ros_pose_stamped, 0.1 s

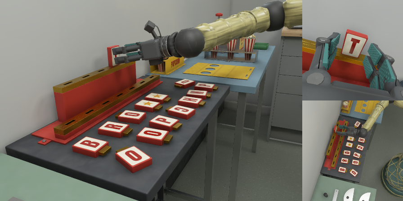R 876 143 153, 96 18 -20, 19 -98 1, 61. Camera 254 782 320, 59 -73 -35, -78 -62 -2
pose: {position: {x: 0.8760, y: 0.1432, z: 0.1526}, orientation: {x: -0.771, y: -0.074, z: -0.630, w: 0.057}}
gripper: {position: 0.0611}

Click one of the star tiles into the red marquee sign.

pose: {position: {x: 0.8609, y: 0.1458, z: 0.1478}, orientation: {x: -0.808, y: -0.077, z: -0.581, w: 0.053}}
